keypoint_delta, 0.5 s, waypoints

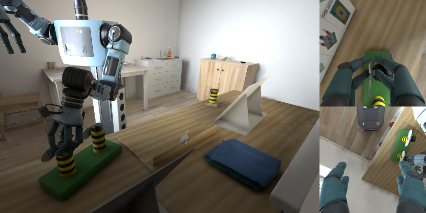R -525 53 595, 0 100 0, 94 0 -33, 112, tips 19 -66 131, 19 66 131, -19 66 131, -19 -66 131. L -290 328 425, -20 91 -38, -88 0 47, 8, tips 19 12 131, 19 -12 131, -19 -12 131, -19 12 131. Base. Camera 478, 1 39 92, 100 -3 0

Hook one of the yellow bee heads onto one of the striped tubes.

R500500500 L499506501503500498495500502t500500500i500500500m500504499r500497499 B500500500
